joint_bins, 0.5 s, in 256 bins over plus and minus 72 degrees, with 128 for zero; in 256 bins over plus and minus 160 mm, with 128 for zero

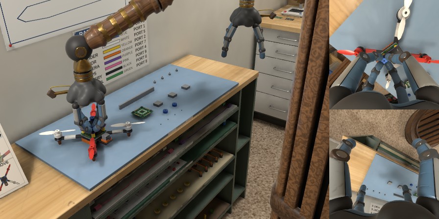R joints 71 46 -89 105 47 -101 -60, 602 -354 1061, 0 0 -100, 0 100 0, 195, tips 0 -110 179, 109 0 179, 0 109 179, -109 0 179. L joints -33 70 121 98 -62 -65 130, 569 386 954, 0 -1 -100, 89 45 0, 14, tips 0 18 179, 18 0 178, 0 -16 179, -17 0 179. Torso joints 630. Base. Camera -449 736 1598, 73 -47 -49, -55 -83 -3

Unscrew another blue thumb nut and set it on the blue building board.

128 128 128 128 128 128 128 255 128 128 128 128 128 128 128 128 128 128 128 128 132 134 134 128 124 135 175 21 128 136 132 138 128 133 128 117 133 118 127 133 128 128 128 128
